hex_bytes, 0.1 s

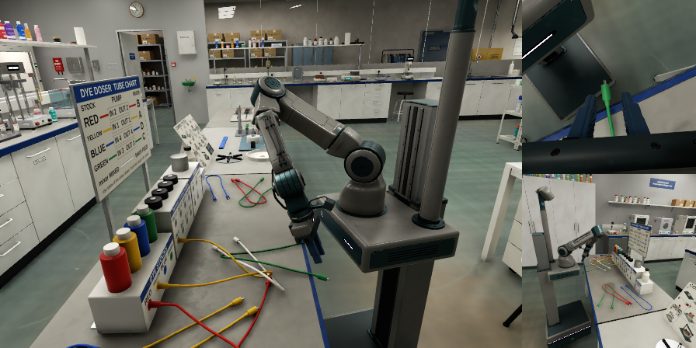R 147 522 727, 36 92 -13, -35 0 -94, 30. Base. Camera 599, -1 35 94, 100 3 0

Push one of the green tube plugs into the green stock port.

8147E081A83E82F773BB0800800800
